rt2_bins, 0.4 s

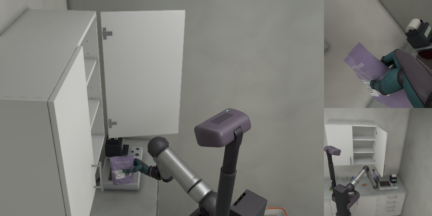R 646 -54 1070, 51 86 -8, 86 -50 10, 20, tips 16 28 125, 21 63 125, 4 64 125, -13 59 122, -27 59 110. Camera -453 1007 2428, 53 -66 -54, -77 -64 3

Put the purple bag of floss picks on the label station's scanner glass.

0 181 80 106 126 123 97 211 128 128 128 128 128 128 128 128 128 128 128 128 128 128 128
